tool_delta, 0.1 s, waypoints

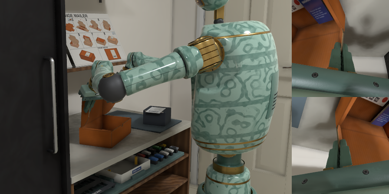R -155 374 1778, -52 84 -11, 27 4 -96, 2. L -240 376 1520, -36 84 40, -79 -5 -61, 2. Base. Camera 544, 0 21 98, 100 -1 0

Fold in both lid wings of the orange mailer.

R499508500511498519498 L500489499488500481498 B500500500
